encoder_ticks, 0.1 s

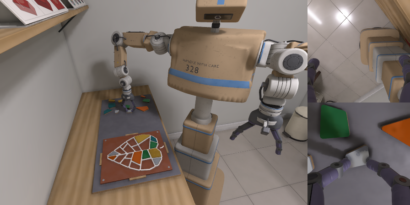R joints 53 96 -117 116 -28 -20 -12, 92 -507 38, -1 0 -100, -32 95 0, 25, tips 0 -21 146, 0 20 147. L joints 118 39 -111 124 -76 16 -97, 324 260 285, 0 0 -100, 0 -100 0, 126, tips 0 75 146, 0 -74 147. Torso joints 628. Base. Camera 868 157 753, -72 -42 -55, -49 87 -3
2652,3144,715,3371,1732,1822,1914,25,0,-21,146,0,20,147,3396,2497,784,3464,1188,2234,947,126,0,75,146,0,-74,147,628,0,0,2048

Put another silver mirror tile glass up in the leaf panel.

2651,3143,714,3370,1734,1821,1914,10,0,-14,144,0,9,143,3396,2496,784,3464,1187,2234,947,126,0,75,146,0,-74,147,628,0,0,2048
